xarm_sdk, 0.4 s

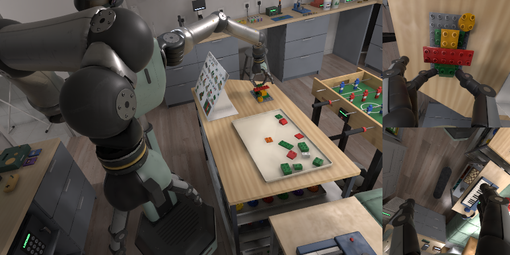R 631 -262 1284, 0 0 -100, 0 100 0, 126, tips 0 -75 145, 23 74 147, 0 74 147, -23 74 147. L 97 843 872, 1 1 -100, -56 -83 -2, 35, tips 0 27 144, 23 -79 144, 0 -26 146, -23 -89 139. Base. Camera 870 -324 1631, -65 47 -60, 68 71 -17
right.set_servo_cartesian([631.4, -262.4, 1284.2, -179.9, 0.1, 180.0])
right.set_gripper_position(850)
right.move_thumb(0.0, -75.3, 145.1)
right.move_index(23.0, 73.6, 146.7)
right.move_middle(0.0, 73.6, 146.7)
right.move_ring(-23.0, 73.6, 146.7)
left.set_servo_cartesian([97.0, 842.7, 872.5, -179.0, -0.1, -33.9])
left.set_gripper_position(239)
left.move_thumb(0.0, 27.4, 144.3)
left.move_index(23.0, -79.0, 144.1)
left.move_middle(0.0, -25.8, 146.2)
left.move_ring(-23.0, -89.5, 139.4)
base.move(0.0, 0.0, 0.0)

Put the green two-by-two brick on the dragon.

right.set_servo_cartesian([630.8, -262.7, 1284.3, -180.0, 0.1, 180.0])
left.set_servo_cartesian([140.5, 812.3, 896.3, -179.0, -0.1, -45.4])
left.set_gripper_position(260)
left.move_thumb(0.0, 28.4, 144.2)
left.move_index(23.0, -99.7, 131.4)
left.move_middle(0.0, -26.7, 146.1)
left.move_ring(-23.0, -100.3, 130.9)
